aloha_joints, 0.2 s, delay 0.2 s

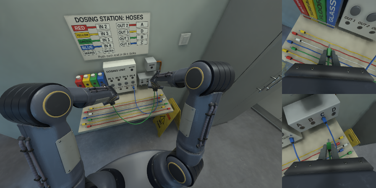R joints -20 28 -23 101 -47 27 56, 574 -272 168, 52 -20 -83, -36 -93 0, 14. L joints -37 40 -19 101 -50 33 77, 548 94 131, 48 16 -86, 30 -95 -1, 16. Torso joints 492. Base. Camera 50 -21 706, 66 -17 -73, -25 -97 0
[-0.642, 0.693, -0.328, 1.766, -0.881, 0.581, 1.349, 0.14, -0.348, 0.489, -0.408, 1.768, -0.826, 0.463, 0.977, 0.13, 0.492, 0.000, 0.000, 0.000]

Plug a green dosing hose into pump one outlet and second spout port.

[-0.433, 0.821, -0.164, 1.549, -0.842, 0.514, 1.001, 0.00, -0.077, 0.562, -0.140, 1.633, -0.697, 0.406, 0.536, 0.00, 0.492, 0.000, 0.000, 0.000]
